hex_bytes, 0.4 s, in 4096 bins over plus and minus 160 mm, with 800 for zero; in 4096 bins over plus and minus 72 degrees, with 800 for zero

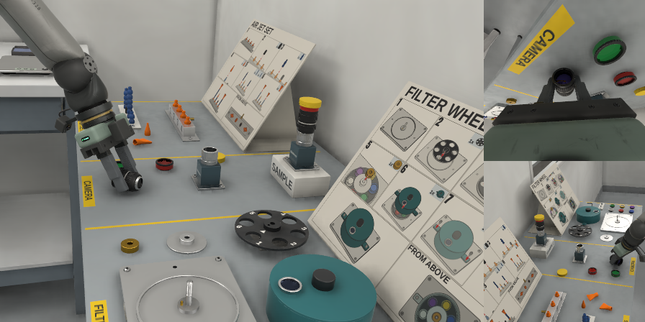R -182 414 841, 46 88 -15, 30 0 95, 37. Camera 1292, 4 39 92, 100 -9 0

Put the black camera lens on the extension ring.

77280D72E8027FC6A4C14
